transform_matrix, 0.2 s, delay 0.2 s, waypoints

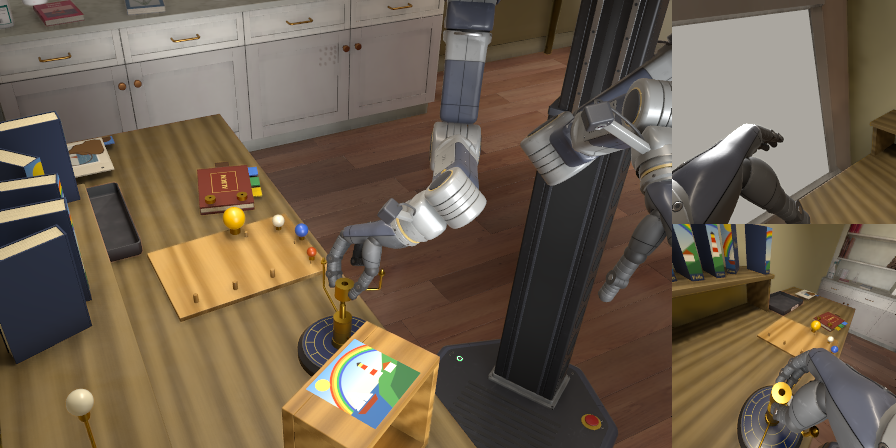R 494 -184 150, 43 -10 -90, -22 -98 1, 22, tips 15 27 124, 24 64 125, 6 64 125, -10 43 56, -22 41 51. L 582 243 388, 52 -5 -85, -58 -76 -31, 96, tips 15 12 123, 21 -106 124, 4 -106 125, -13 -107 122, -28 -104 102. Base. Camera 1170 270 847, -67 -47 -58, -58 82 1
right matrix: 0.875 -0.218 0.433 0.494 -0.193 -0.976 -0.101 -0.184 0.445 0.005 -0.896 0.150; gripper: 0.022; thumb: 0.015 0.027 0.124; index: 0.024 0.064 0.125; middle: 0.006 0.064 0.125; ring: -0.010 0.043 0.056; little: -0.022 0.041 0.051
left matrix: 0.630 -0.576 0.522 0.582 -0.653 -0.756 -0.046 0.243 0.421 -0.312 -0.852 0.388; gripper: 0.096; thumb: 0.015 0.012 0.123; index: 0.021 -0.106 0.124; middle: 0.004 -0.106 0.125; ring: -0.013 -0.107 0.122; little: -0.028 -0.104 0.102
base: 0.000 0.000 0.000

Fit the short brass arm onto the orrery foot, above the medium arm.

right matrix: 0.893 -0.217 0.394 0.495 -0.198 -0.976 -0.089 -0.185 0.404 0.001 -0.915 0.145; gripper: 0.007; thumb: 0.017 0.050 0.117; index: 0.022 0.055 0.122; middle: 0.005 0.052 0.119; little: -0.021 0.041 0.052
left matrix: 0.640 -0.574 0.511 0.582 -0.647 -0.761 -0.044 0.243 0.414 -0.303 -0.858 0.388
